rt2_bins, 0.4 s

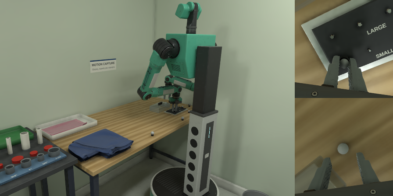R 528 -275 79, 13 -4 -99, -26 -96 0, 45. L 298 -145 37, 9 -3 -100, -42 -91 -1, 16. Base. Camera -1026 1310 702, 73 -62 -27, -64 -77 3

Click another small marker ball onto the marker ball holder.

0 128 128 128 128 128 128 151 128 128 128 128 128 128 185 128 128 128
